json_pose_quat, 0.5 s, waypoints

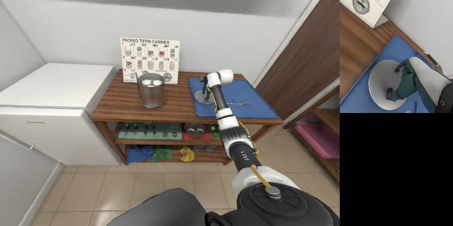R 590 -555 27, 0 0 -100, 91 -40 0, 55, tips 15 -1 125, 15 94 126, 6 44 69, -10 40 61, -21 40 55. Base. Head -25 40. Camera 136 -41 507, 60 -32 -74, -42 -91 6
{"arm": {"position": [0.590, -0.555, 0.027], "rotation": [0.000, -0.838, -0.546, 0.003], "gripper": 0.055, "thumb": [0.015, -0.001, 0.125], "index": [0.015, 0.094, 0.126], "middle": [0.006, 0.044, 0.069], "ring": [-0.010, 0.040, 0.061], "little": [-0.021, 0.040, 0.055]}, "base": [0.000, 0.000, 0.000], "head": [-0.439, 0.699]}

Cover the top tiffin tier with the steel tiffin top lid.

{"arm": {"position": [0.591, -0.554, 0.053], "gripper": 0.041, "thumb": [0.015, 0.010, 0.126], "index": [0.016, 0.084, 0.127], "middle": [0.006, 0.044, 0.064], "ring": [-0.010, 0.041, 0.058], "little": [-0.021, 0.041, 0.052]}}
